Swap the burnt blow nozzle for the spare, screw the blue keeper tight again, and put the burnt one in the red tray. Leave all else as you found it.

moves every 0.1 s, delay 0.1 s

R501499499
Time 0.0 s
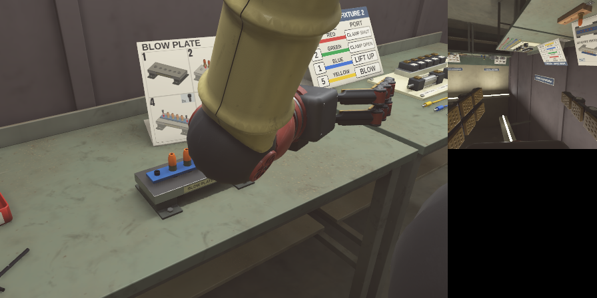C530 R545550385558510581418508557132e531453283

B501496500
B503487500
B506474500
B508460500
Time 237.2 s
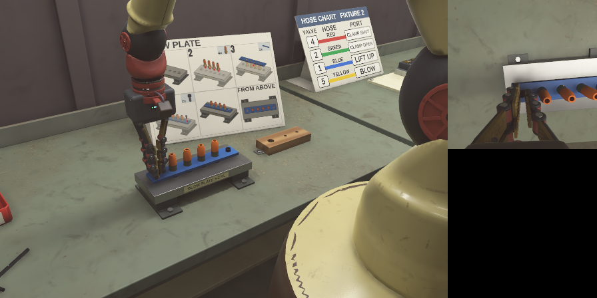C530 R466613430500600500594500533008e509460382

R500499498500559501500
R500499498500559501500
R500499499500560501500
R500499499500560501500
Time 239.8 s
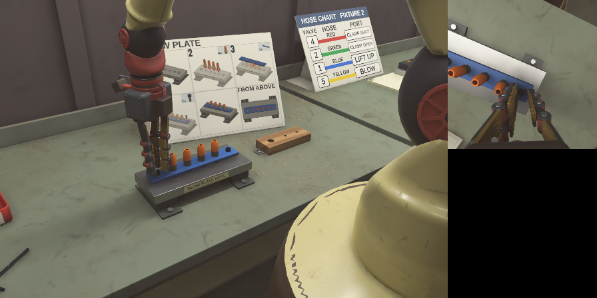C530 R465610429500600500454499411019e510459381

R498498498500467499500
R499499499501450500500
R501499499500441500500
R502498499500440500500
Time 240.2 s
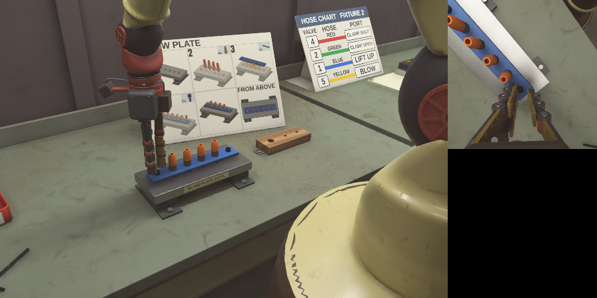C530 R465610429500600500514500401019e510459381

R501498500500440500500
R501498500500439500500
R501498500500439500500
R501498500500440500500
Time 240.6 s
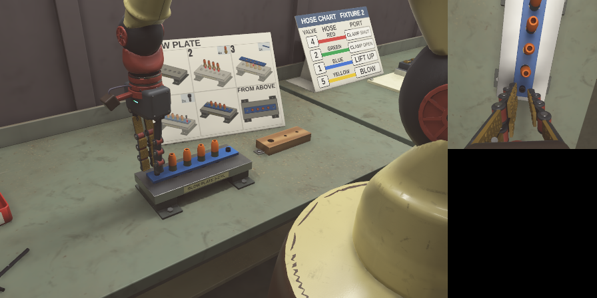C530 R465610429500600500584500445019e510459381

R501499500500440500500
R501499500501439499500
R501499500501439500500
R501498499500440500500
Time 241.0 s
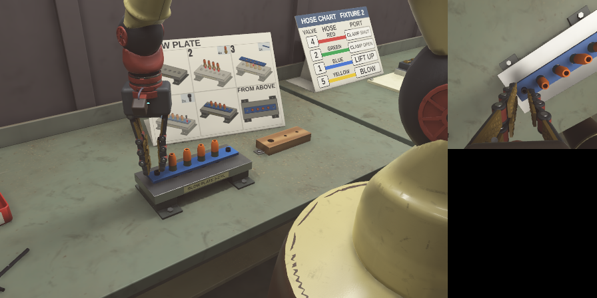C530 R465610429500600500596500527019e510459381

R501498499500440499500
R501498500500439499500
R500499500500439500500
R500499500500440500500
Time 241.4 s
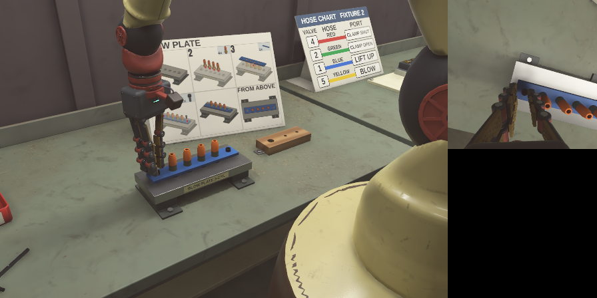C530 R465610429500600500543500590019e510459381

R501498499500440500500
R501498499500439500500
R501498499500439500500
R500499499501439500500
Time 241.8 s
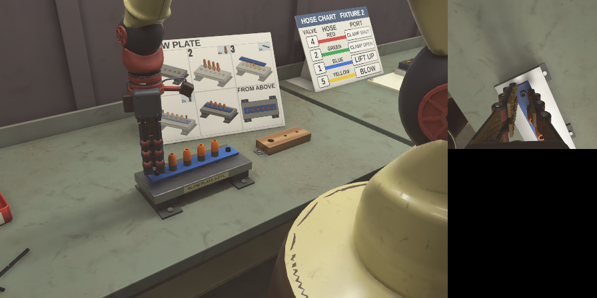C530 R465610429500600500460500592019e510459381

R500499499501440500500
R501498499500440500500
R501498499500440500500
R501498500500440500500
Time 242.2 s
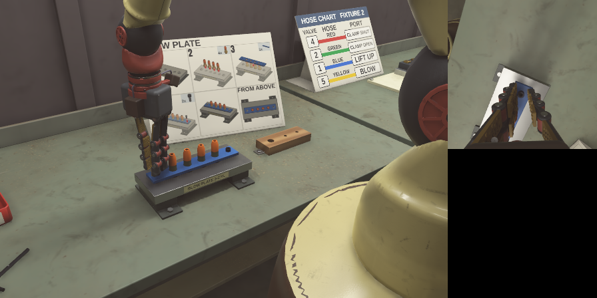C530 R464610429500600500405500531019e510459381

R503500500500445500500
R504502502500452500500
R504506501500461500500
R502507500501469500500
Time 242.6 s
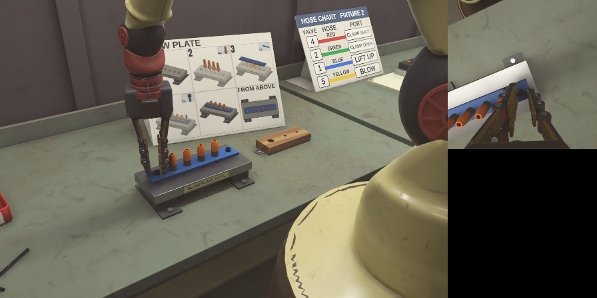C530 R465611429500600499407500463019e510460382

R501505499501482500500
hold
hold
hold
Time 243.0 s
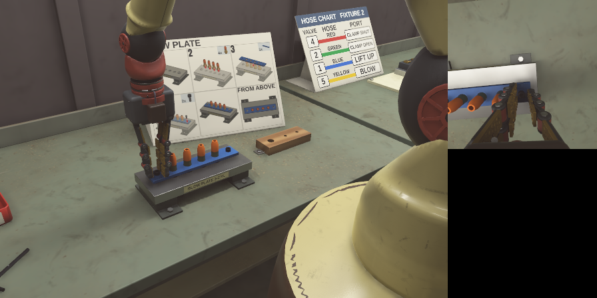C530 R465613429500600500414500449019e509460382

R501498500500500500481
hold
hold
hold
hold
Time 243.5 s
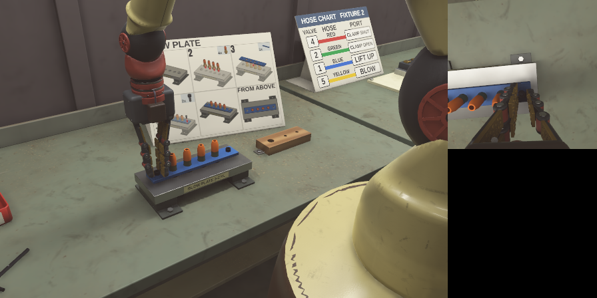C530 R465613430500600500414500449011e509460382

hold
hold
hold
hold
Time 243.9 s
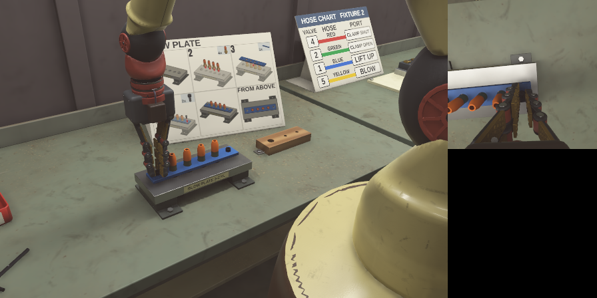C530 R465613430500600500414500449010e509460382

hold
R500498499500513500500
R500498499500536501500
R500498499500554501500
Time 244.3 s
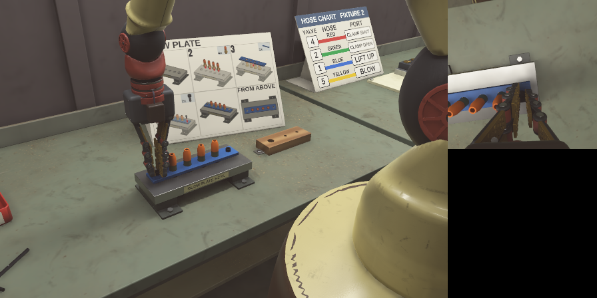C530 R465613430500600500405500468009e509460382

R501498500500561501500
R501498499500562500500
R501498499500562501500
R501498499500561501500
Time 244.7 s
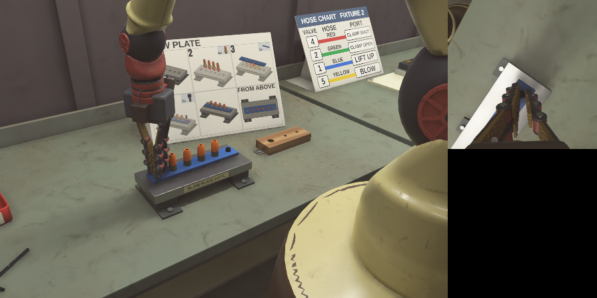C530 R465613430500600500414500552009e509460382

R501498499500561501500
R501498499499562500500
R501498499499562500500
R501498499500562501500
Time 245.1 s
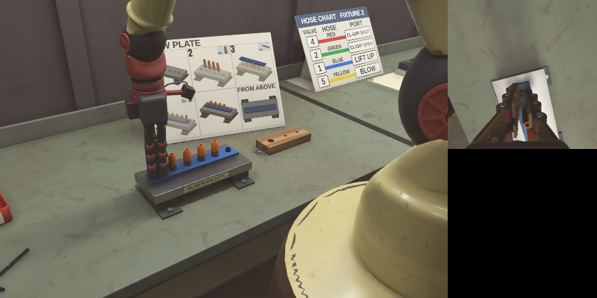C530 R466613430500600500484500599009e509461382

R501498498500562501500
R501498498500562501500
R500498498500561500500
R500498498500561500500
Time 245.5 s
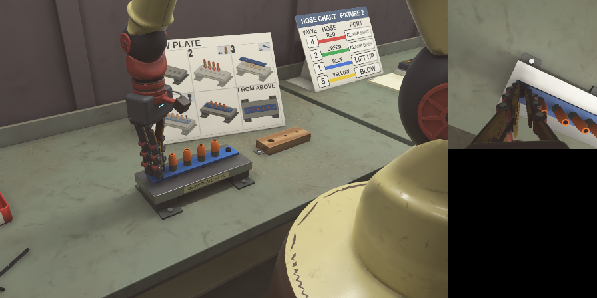C530 R466613430500600501565499576009e509460382

R500498498500561501500
R500498498500562501500
R500498498500562501500
R500498498500562501500
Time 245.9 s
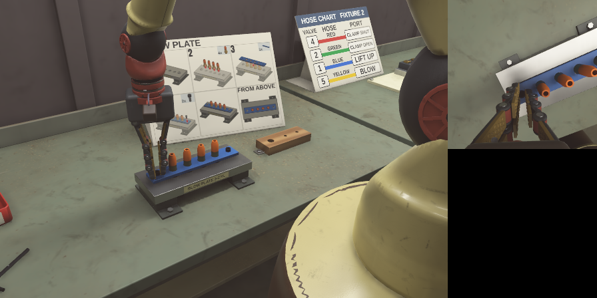C530 R466613430501600500600499499009e509461382

R500498498500561501500
R500498498500561501500
R500498499500562501500
R500498499500563501500
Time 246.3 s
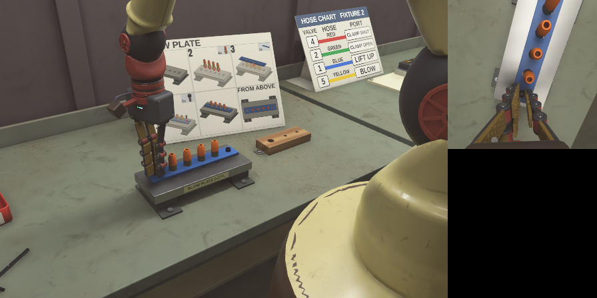C530 R466613430501600500565500424010e509461382

R500499499500563501500
R500499499500562501500
R500499499500562501500
R500499499500549500500
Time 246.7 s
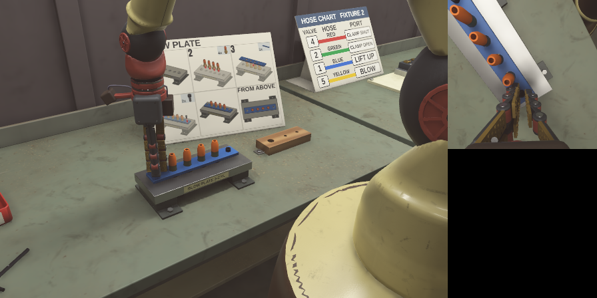C530 R465613429500600500484500401010e510461382

R501499499500526500500
hold
R502499498500502501500
R502499498500501500500
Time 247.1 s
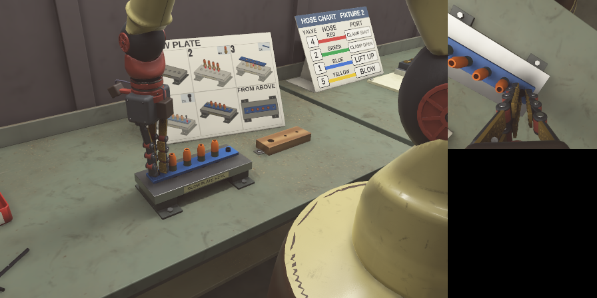C530 R465613430500600500462500408010e510461382

hold
hold
R502499498500500500515
R502499498500500500509
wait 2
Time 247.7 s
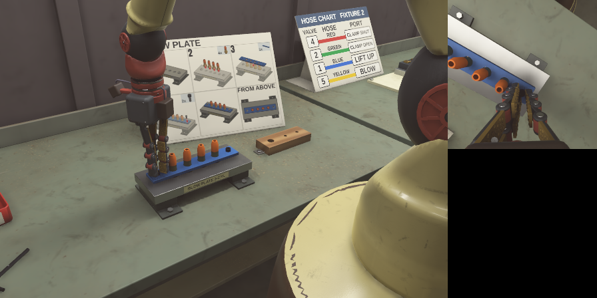C530 R465613430500600500461500408012e510460382

hold
hold
hold
hold
R500491498500500499540
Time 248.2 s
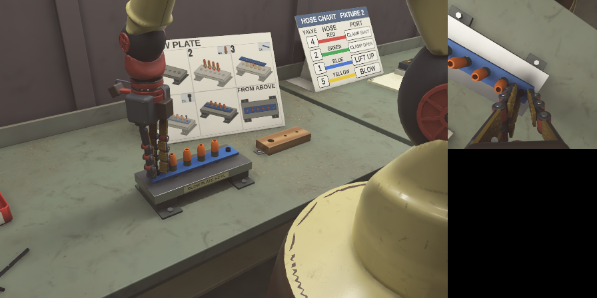C530 R465613429500600500461500408019e510460382

R498481496500500499540
R496472495500499500540
R495470494500499500540
R494473496500496501540
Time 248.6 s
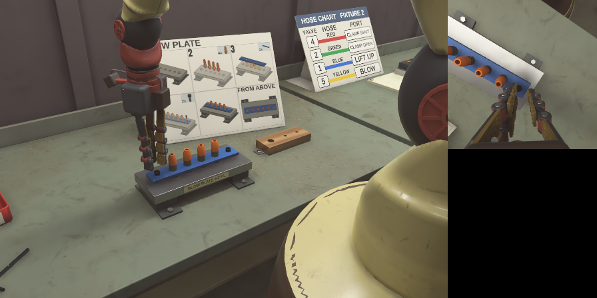C530 R464604428500600500461500408021e512455377

R496479497500492501540
R498482497502484501540
R499480496504476502540
R501477495505467503540
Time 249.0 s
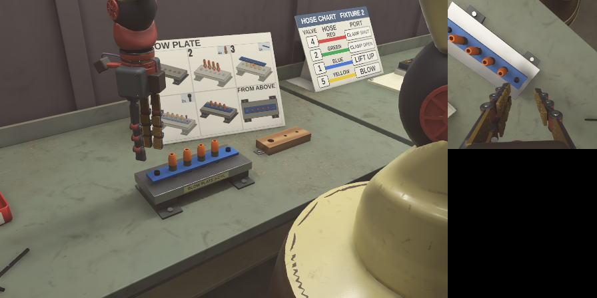C530 R462596427498600503481503402052e515450373

R504476494506461502540
R507477494507457501540
R509479494508455500540
R511482494508455499540
